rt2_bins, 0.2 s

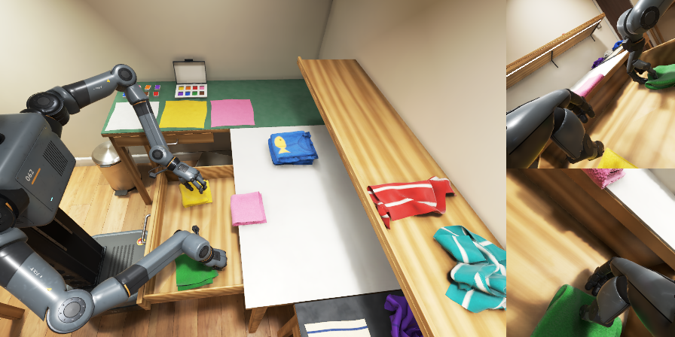R 592 -221 690, -34 1 -94, 94 -2 -34, 27, tips 16 24 124, 25 68 124, 6 67 124, -13 40 67. L 547 78 801, 32 -19 -93, -80 47 -37, 45, tips 17 -16 123, 26 -77 124, 6 -77 125, -13 -40 66. Base. Camera 656 -577 1721, 14 62 -77, 99 -15 5

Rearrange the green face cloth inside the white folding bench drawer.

0 126 127 129 128 133 130 202 128 129 128 128 126 128 128 126 128 128 128 128 128 128 128 128 128 128 136 128 128 128 128 128 128 128 128 128 128 128 128 128 128 128
